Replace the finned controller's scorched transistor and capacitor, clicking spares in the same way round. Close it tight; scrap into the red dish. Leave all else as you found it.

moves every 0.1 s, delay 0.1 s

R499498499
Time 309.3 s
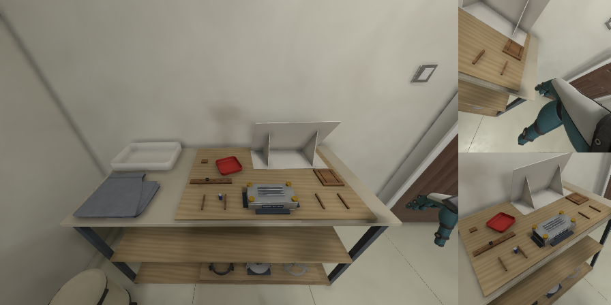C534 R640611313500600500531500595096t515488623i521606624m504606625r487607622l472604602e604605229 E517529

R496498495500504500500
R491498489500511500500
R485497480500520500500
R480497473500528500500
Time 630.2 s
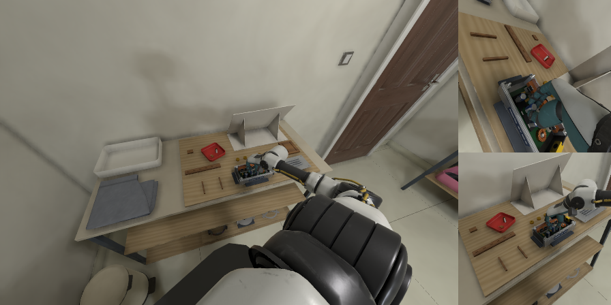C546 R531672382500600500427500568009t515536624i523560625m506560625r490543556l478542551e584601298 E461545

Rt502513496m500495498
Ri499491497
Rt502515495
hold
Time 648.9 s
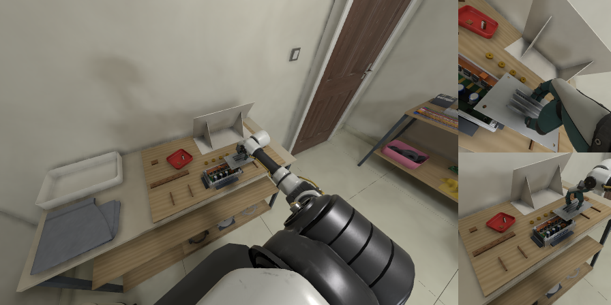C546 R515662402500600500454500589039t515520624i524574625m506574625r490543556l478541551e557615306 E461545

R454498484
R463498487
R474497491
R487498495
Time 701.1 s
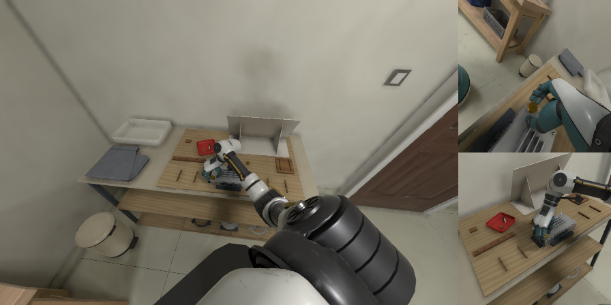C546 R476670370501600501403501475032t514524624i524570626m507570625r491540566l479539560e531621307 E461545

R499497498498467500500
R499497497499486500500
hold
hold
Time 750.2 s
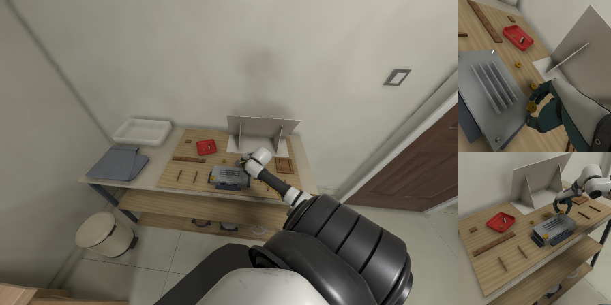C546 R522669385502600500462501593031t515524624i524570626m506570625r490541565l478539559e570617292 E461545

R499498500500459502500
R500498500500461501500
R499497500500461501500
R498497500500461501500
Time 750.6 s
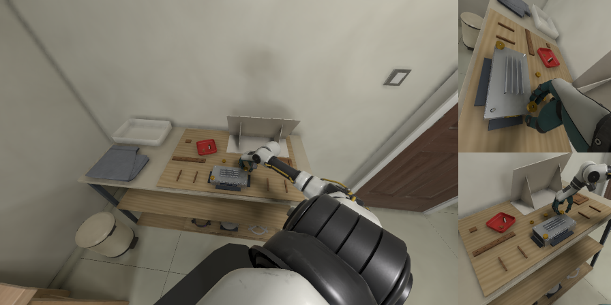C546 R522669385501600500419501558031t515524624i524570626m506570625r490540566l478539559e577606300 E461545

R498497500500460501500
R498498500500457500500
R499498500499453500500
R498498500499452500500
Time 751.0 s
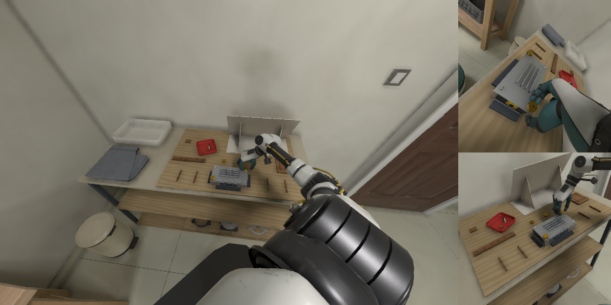C546 R522669385501600501400501505031t515524624i524570626m506570625r490540566l478539559e569605310 E461545

R498497499499454500500
R498498498499458500500
R498497497499473500500
R498497497499488500500
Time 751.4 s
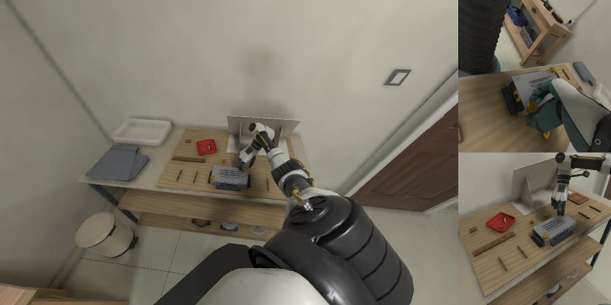C546 R522669385499600500415499448031t515524624i524570626m506570625r490540566l478539559e547603323 E461545

hold
hold
hold
hold
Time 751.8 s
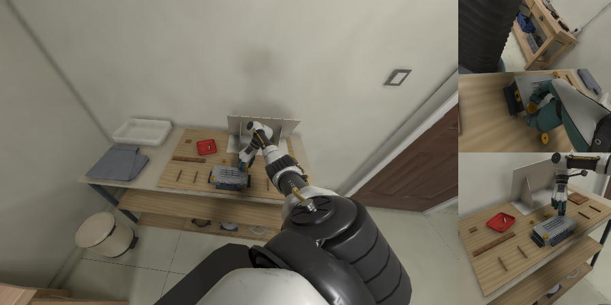C546 R522669385499600500417499444031t515524624i524570626m506570625r490540566l478539559e542601326 E461545

R499498497501501499500t500505500i500494500m500495500
R499498497501502499500
R500498497501503499500i500494500m500495500
R500497498500505500500t500504500i500495500m500495500
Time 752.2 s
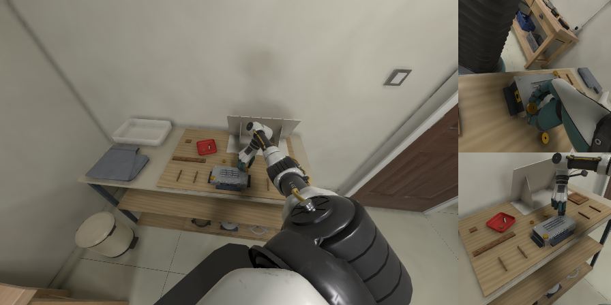C546 R522669385501600500416501445022t515528624i524565626m506566625r490540566l478539559e544602324 E461545

R501498498500507500500t500504500i499499500
R501498499500512500500t500504500m499500500
R501499499501527500500t501511496i498491497m500494497r500500499l501500499
R501498498501542500500t503522492i498485495m499488495r500500497l501500497
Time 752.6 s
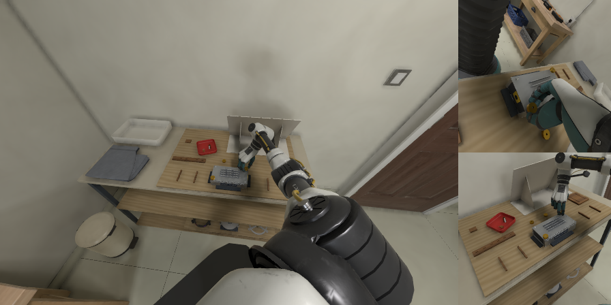C546 R522669385501600500410501457019t515530625i524565626m506564626r490540566l478539559e548604322 E461545

R501498497501548501500t503526489i498481493m499485493
R501497497501548501500t504529488i497480493m499485493r500500497l501500497
R500497497500546501500t505528488r500500497l500500498
R499497497500543501500t506526488i496482493r500500497l500500498
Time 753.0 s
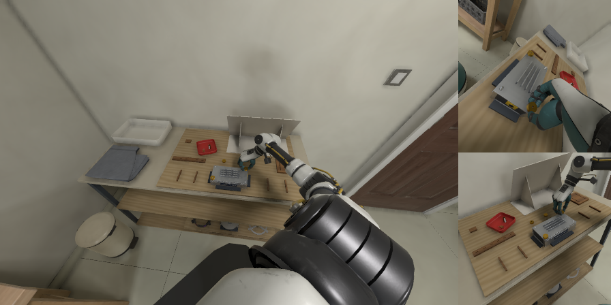C546 R522669385501600500402501519015t513533623i525563626m505562625r490540563l479539556e568605310 E461545

R499498498501540500500t506524490i497483494m500487494r500500497l500500498
R499497498501539500500t506521492i497484495m500488495r500500497l500501498
R499497497501539500500t505520493i497485495m500489496l500501498
R499497498501539500500t504518494i497486495m500490496r500501498l500501498
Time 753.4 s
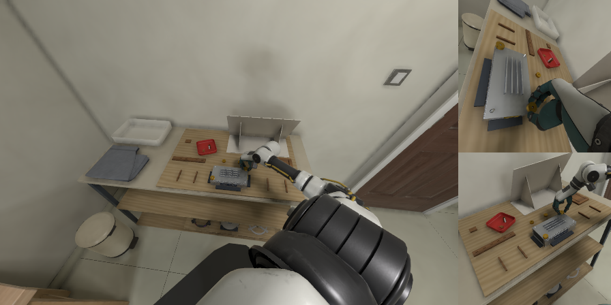C546 R522669385501600499427501568015t514533623i525563626m505562625r490540559l479540553e577606300 E461545

R498498498501542500500t504516495i497487496m501491496r500501498
R498498498501547500500t503515495i498488496m501493497l500501499
R499497499501552500500t503514496i498489496r499501499l500501499
R499497499501555499500
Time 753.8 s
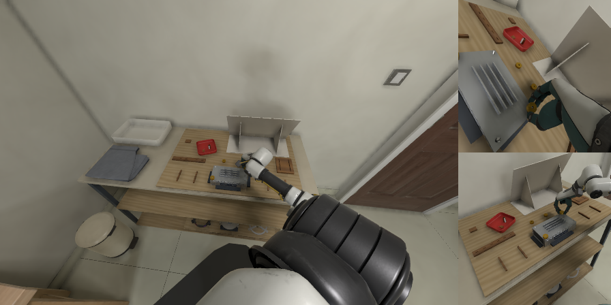C546 R522669384500600500478500598016t514532624i524563626m507562625r490541557l478541551e571616292 E461545

R498498499501557499500t503516495i498488496r500501499
R498498500500558499500t503518494m499492496r500502499
R498497500500558499500
R499497500500558499500t504519494i497488496
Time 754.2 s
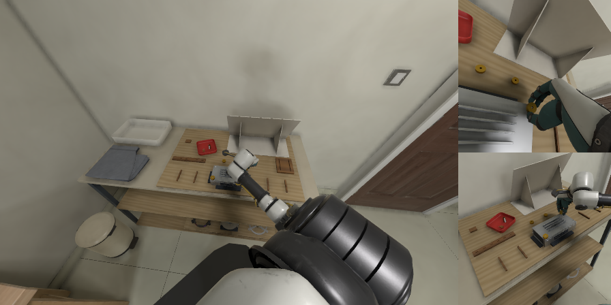C546 R522669385499600500552500585016t514531624i525562626m506561625r490543556l478542551e549627290 E461545

R499497501500558499500t504520493
R499497501500558499500
R499497501500552499500t504521493i498487496
R499497500500532499500t505522492
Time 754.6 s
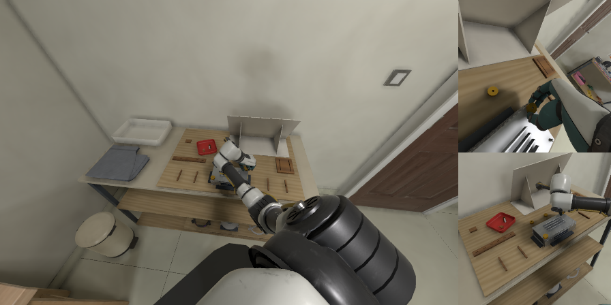C546 R522669385500600500597500523016t514531624i524562626m506561624r490543556l478542551e528625301 E461545

R500497499500512499500
Rt505521493
Rt505520493i498488495
R500497499t504518494i498489496m500494497
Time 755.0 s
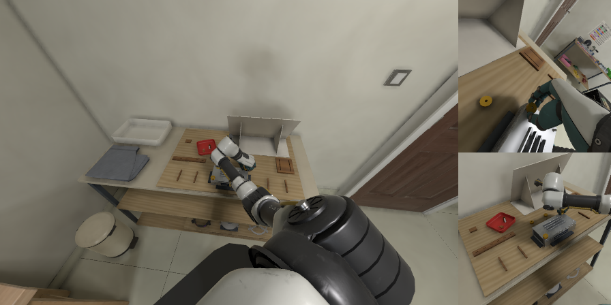C546 R522669385500600501600500505015t514531624i524562626m506561624r490543556l478542551e523621306 E461545

R500497499500499500500t502508498i499495499m500497499
R500497499500496500500t500499500i500501500m500501500
R500497499500480500500t500498500i500502500m500503500
R500498499500460500500t500496500i500504500m500504500
R500498498500446499500t500494500i499508500m500507500r500499502l500499501
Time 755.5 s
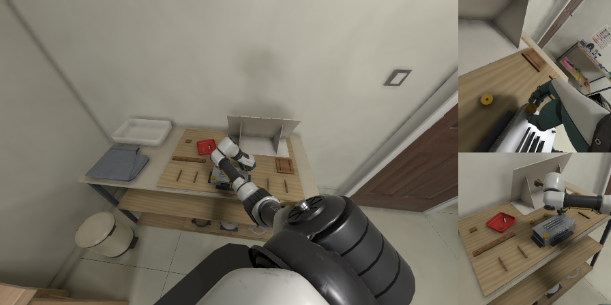C546 R522669385500600500599500514019t514529624i525564626m506563625r490543556l478542551e524622304 E461545

R500498497500441499500i499506499r500498506l501498505
R500498498500441500500t501498500i500503499r500499504l500499504
R500499498500441500500m500501501r500497504l501498504
R500499499500441500500r500498504l501498503
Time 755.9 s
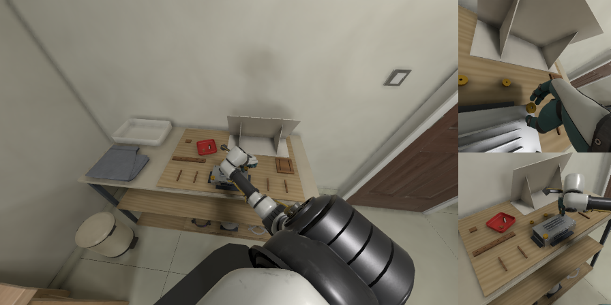C546 R522669385501600500561499579031t514524624i524570625m506570625r490542560l478540555e542628292 E461545

R499499499500440501500l501499503
R499498499500443501500
R499498499500447501500i499499500r500500502l500500501
R499498499499452501500l500500501
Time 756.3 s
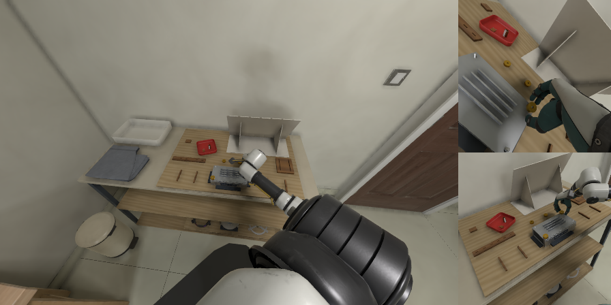C546 R522669385501600500485500599031t515524624i524570625m506570626r490540564l479539558e566620291 E461545

R499498500499456501500r500501501
R500498500499460501500r500501501
R500498500499462500500
R500498501500462500500
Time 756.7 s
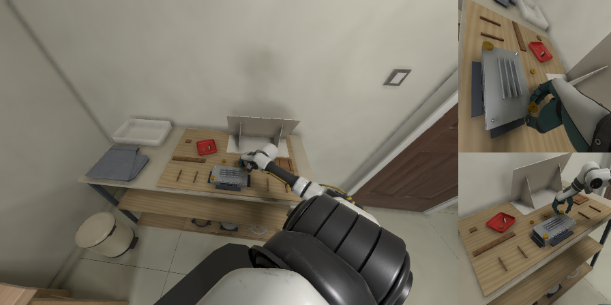C546 R522669384501600500430501572031t515524624i523569625m506570626r490540566l479539559e577608298 E461545

R500498501499461501500
R500498500499460501500
R499498500499456500500
R498498500500453500500
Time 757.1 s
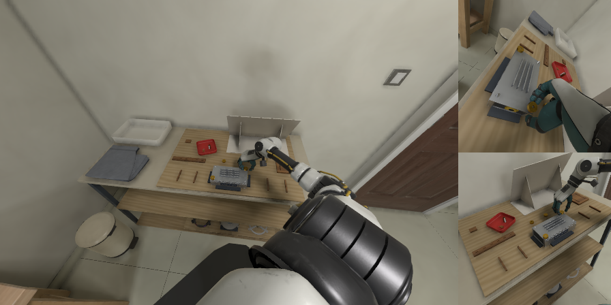C546 R522669385501600500404501526031t515524624i523569625m506570626r490540566l479539559e572605307 E461545

R498498500499453500500
R499498499499454500500
R498498498499459499500
R498497497499474499500
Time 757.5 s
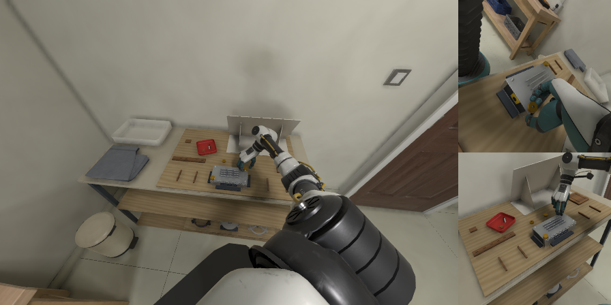C546 R522669385500600501407501464030t515524624i523569625m506570626r490540566l479539559e553605319 E461545

hold
R501498497500498499500
hold
hold
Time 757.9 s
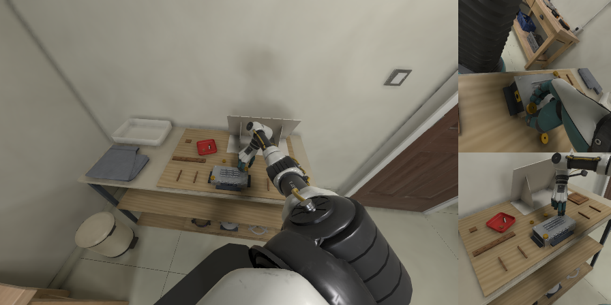C546 R522669385500600500417500444030t515524624i523569625m506570626r490540566l479539559e544602325 E461545

Rm500498499
R500497498500501500500t500504500i500491500m500494499
R500497498499502500500m500495500
R501498498500504500500t500504500i500496500m500496500
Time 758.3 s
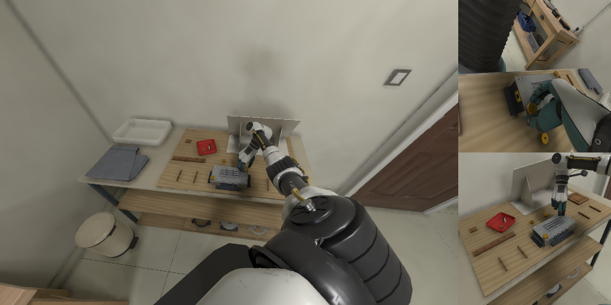C546 R522669385500600500417500444024t515526624i523565625m506566625r490540566l479539559e543602325 E461545

R500498498500505500500t500504500i500501500m500501500
R501498498500507500500
R500498499500512500500t500504500
R500499499501526500500t500505499i500496499m500496499
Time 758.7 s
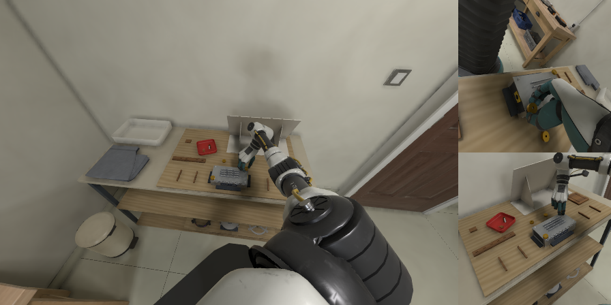C546 R522669385500600500414500449020t515530624i524565625m506566625r490540566l479539559e546603324 E461545

R501498498501540500500t501515495i499491497m500491497r500500497l500501498
R501498497501547500500t502519493i498488496m500489496l501500497
R500497497500547500500t503521492i498486496m500489496r500500497l501501497
R499497498500546501500t504523490i497485495m500487494r500500497l501501498
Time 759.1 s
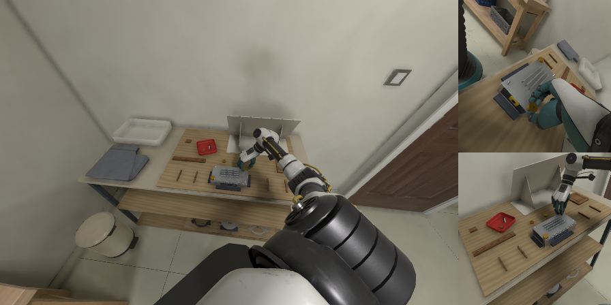C546 R523669385501600500400501494016t514534623i524564625m506565625r490540564l479539557e563606313 E461545

R499498498501543501500t505526488i497484494m499485493r500500497l501501498
R499497498501540500500t505528487i497483494m499484493r500500497l500500498
R499497498501539500500r500500497l500500498
R498497499501540500500l500500498
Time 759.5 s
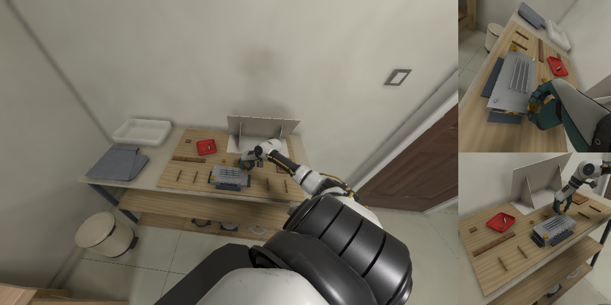C546 R522669384501600499417501556014t515534623i525563625m505564624r490540560l479540554e577606301 E461545

R498497499501540500500t505527488i496484494m500486494r500501497l500501498
R499497499501542500500t505525489i496485494
R499497499501546499500t505524490i496486495m500488495l500501499
R499497500501550499500t504522491r499501499l500501499
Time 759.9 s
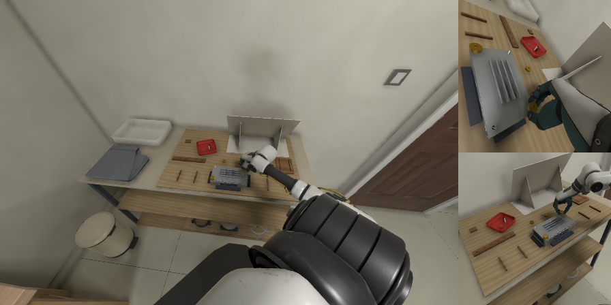C546 R522669384500600499453501588014t515534623i525563625m505564624r490541557l479541552e574612294 E461545

R499497500501554499500t503521491m500489495
R500497500501557499500i497486495r500501499
R500497500500558499500m500490496r500501499
R500497500500559499500t501519493i498487496m500492497
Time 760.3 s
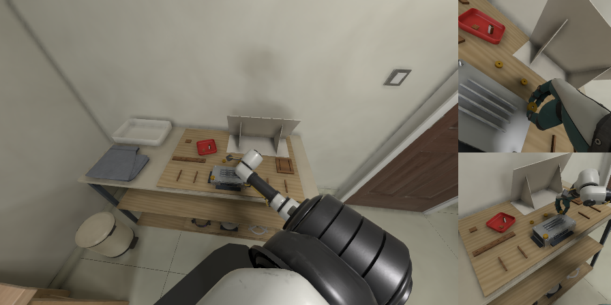C546 R522669385499600500523500597015t517533623i524564625m505563624r490542556l478542551e556625290 E461545

R500497500500558498500t500516494i498489496m500494497
R500497500500558498500t500519493i498488496m500493497r500501500
R500497500500557499500t501518494i498490497m501494498
R501497499500552499500
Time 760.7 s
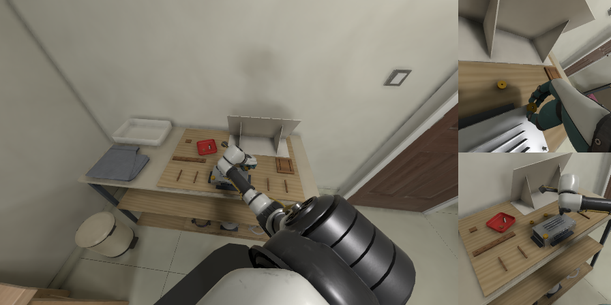C546 R522669385500600500586500551015t516532623i524562625m505562624r490543556l478542551e533626298 E461545

R501497498500533499500t503523491i497488496m500492496
R501497498t503526489i497487495m499490495
R501497498500502500500t504527489i497486495m499489495
Rt504528488
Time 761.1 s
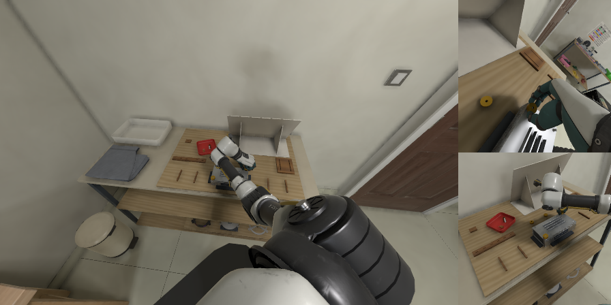C546 R522669385501600500600499504015t515532624i524562625m506562624r490543556l478542551e522620306 E461545

hold
R501497498500498500500t501514496i499493498m500495498
R501497498500495500500t499500500i500500499m500501500
R501497498500481501500t499498500i500502500m500503500
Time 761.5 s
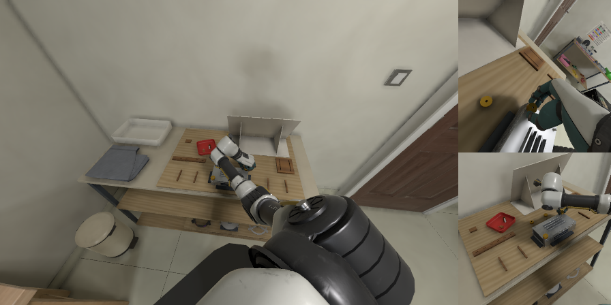C546 R522669385501600500600499504015t516532624i524562625m505562624r490543556l478542551e522620307 E461545

R501498498500461501500t499496500i500504500m500505500
R501499498500446500500t499495499i500506500m500506500r500498502l500499502
R501499498500441500500t499494500i500505500m501505500r500497504l500499503
R500499498500440500500r500498507l501497504
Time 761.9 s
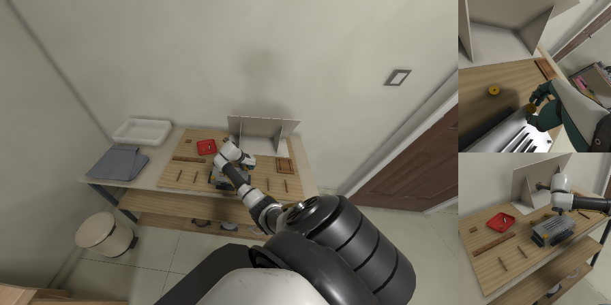C546 R522669385501600500589500546025t516527624i524567625m505567624r490543557l478541551e531626298 E461545

R499499499500439501500t500498501m501501501l501499505
R498499499500439501500r500499503l500500503
R498498499500440501500t500501500r500500502l500500503
R498498498500442501500r500500502
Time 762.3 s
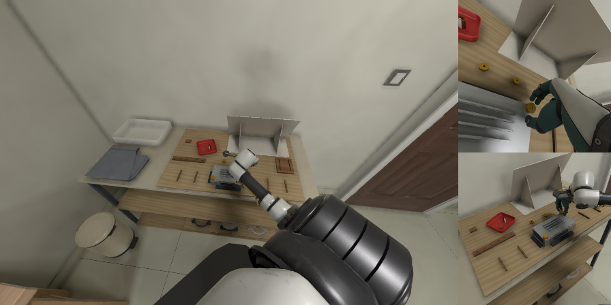C546 R523669385501600499527500596032t515523624i524570625m506570625r490540563l479540557e554625290 E461545

R498498498500446501500r500500502
R499497498500450501500l500500501
R498497499500455502500r500500501
R498498499500459502500
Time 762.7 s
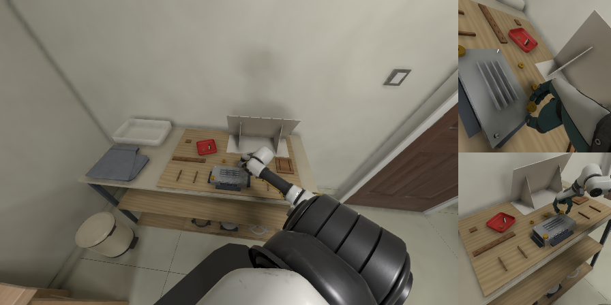C546 R522669385502600500456501590031t515524624i524570625m506570625r490540565l479539559e573614294 E461545

R499499499500461501500
R499498500500461501500
R498497500499460501500
R498497500499459501500
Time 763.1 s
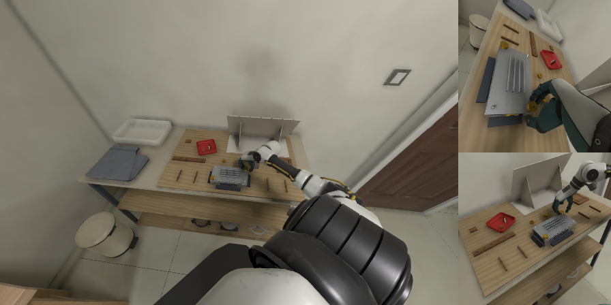C546 R523670385502600500415502553031t515524624i524570625m506570625r490540566l478539559e576605302 E461545

R498497500500456501500
R498498500500453501500
R498498499500454500500
R498498498499456500500
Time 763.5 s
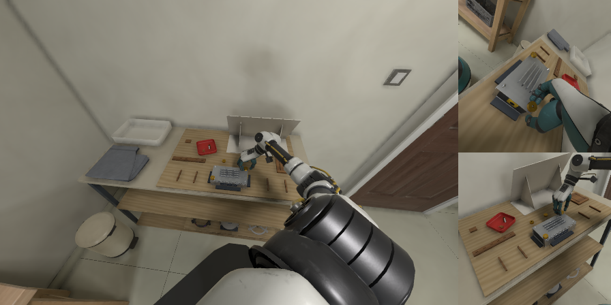C546 R523669385501600501400501496031t515524624i524570625m506570625r490540566l478539559e564605313 E461545

R498498498499459500500
R497497498499472500500
R498497497499487499500
R500498497500497499500
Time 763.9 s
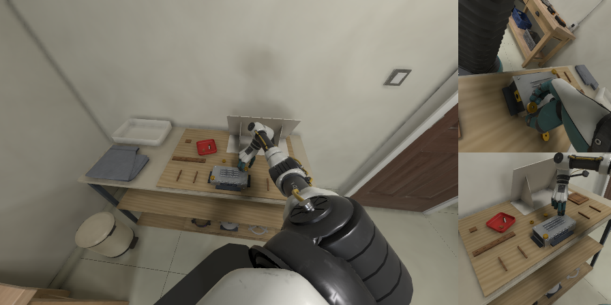C546 R522669385500600500416500446031t515524624i524570625m506570625r490540566l478539559e544602324 E461545

hold
hold
hold
R499498498500501500500t500504500i500496500m500495500
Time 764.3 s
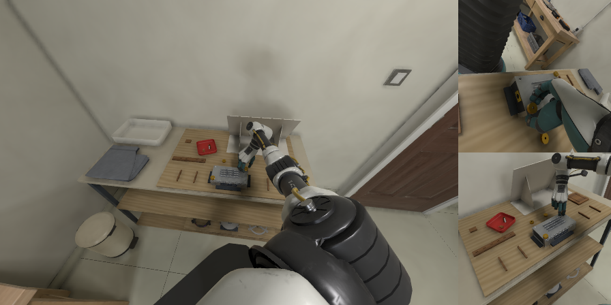C546 R522669385500600500417500444031t515524624i524570625m506570625r490540566l478539559e542602325 E461545

R500498498500502500500
R500498498500504500500t500504500i500496500m500495500
R500497498500505500500t500504500i500496500m500495500
R500497498500507500500i500496500
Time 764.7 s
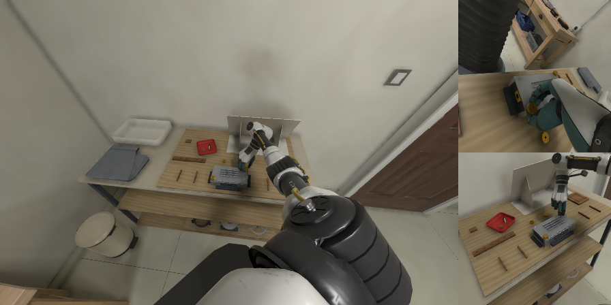C546 R522669385500600500416500446023t515528624i524566625m506565626r490540566l478539559e544602325 E461545

R501498498500512500500t500504500i500496500m500499499
R501499498501526500500t500505499i499497499m500496498
R502498498501540500500t502518494i498492497m500489495r500500498l501500498
R501498497501547500500t504529488i497486495m499484493r500500497
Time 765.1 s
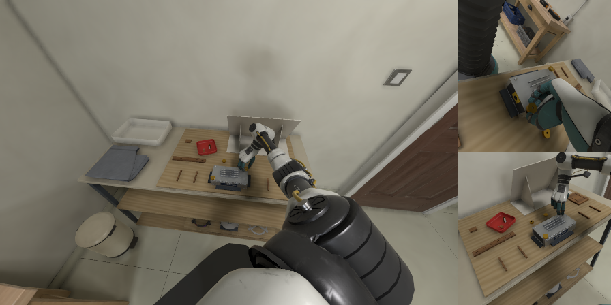C546 R522669385501600500407501462019t515530624i524564626m506564625r490540566l478539559e552605320 E461545

R501498497500548500500t505531486i497483494m499482492r500500497l501500497
R500498497500546501500i497482494m499481492r500500497
R499498497500543501500r500500497l501500498
R499498497501540500500t504528488m499483492r500500497l500500498
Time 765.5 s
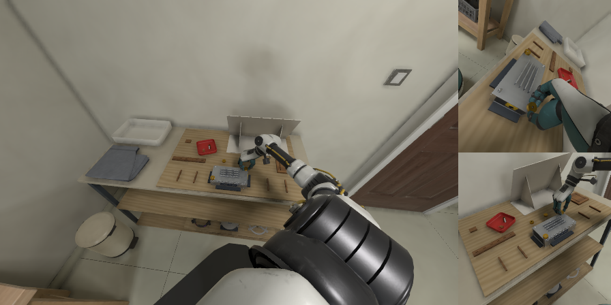C546 R522669385501600499405501532015t515533623i523564625m506562625r490540562l479539556e574605305 E461545

R499498497501539500500t504526489i498484494m499485493r500500497l500500498
R499498497501539500500t503522491i499486495m500487494l500500498
R499498498501540500500t503519493i499488496m501489495r500501497l500501498
R499498498500542500500t503517494l500501498
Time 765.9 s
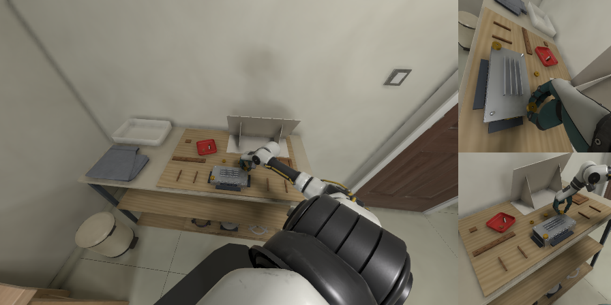C546 R522669385500600500430501572015t515533624i524564625m505562625r490540559l479539554e577608298 E461545

R499498498500546500500t503516495i498490497m500490496
R498498498500551500500t502515495m499490496r499501499l500501499
R498498499501555499500t502515495
R499498499501557499500t502516495r499501499l500501499
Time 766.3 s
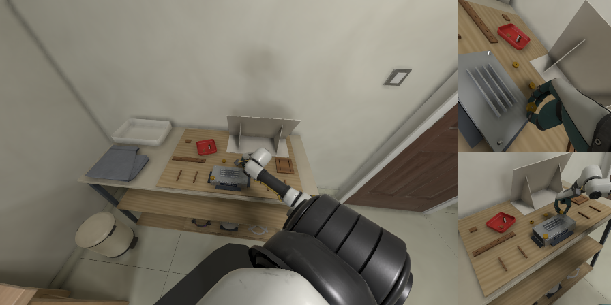C546 R522669385499600499485501599016t515532624i524564625m507562626r490541557l479541552e567619291 E461545

R499498499500558499500t503519493i498489496m500489495r500502499
R499498500500558499500t503520493i498488496
R499498500500558499500t502520493
R499497500500558499500t502522492
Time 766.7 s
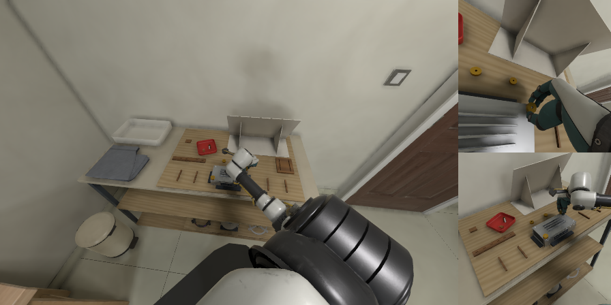C546 R522669385499600500559501581016t515531624i524563625m507561625r490543556l478542551e544627292 E461545

R499497500500558499500
R499497500499554499500
R500497500499534499500
R500497500500514499500
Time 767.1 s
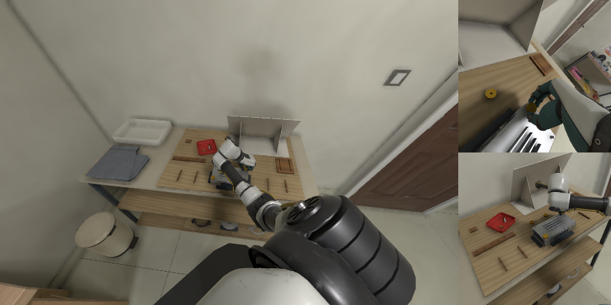C546 R522669385499600500599501517015t514531624i525562625m507561625r490543556l478542551e525623304 E461545

R500497499500503499500t505521493i497490497
hold
Rt505520493i498491497m499491496
R500497499500498500500t501510497i500495498m499496498
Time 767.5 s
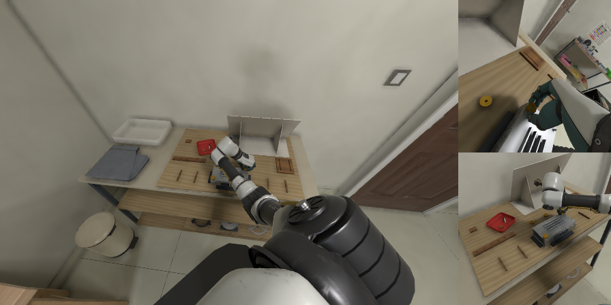C546 R522669385500600500600500504016t515531624i523563625m507561625r490543556l478542551e522620307 E461545

R500497499500496500500t499500500i501500500m500501500
R501497499500482500500t499498500i500502500m501503500
R501498499500462500500t499496500i500504500m501504500
R500499498500447500500t499494500i500506500m500507500r500498502l500499502
